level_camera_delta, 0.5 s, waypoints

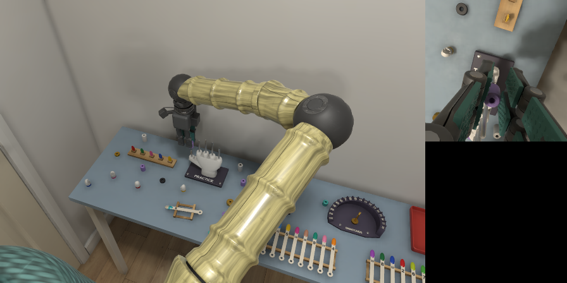R -89 875 812, 0 100 1, 34 -1 94, 17. Base. Camera 1824, 0 74 68, 100 0 0

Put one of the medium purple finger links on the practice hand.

R500515500500499500495 B500500500
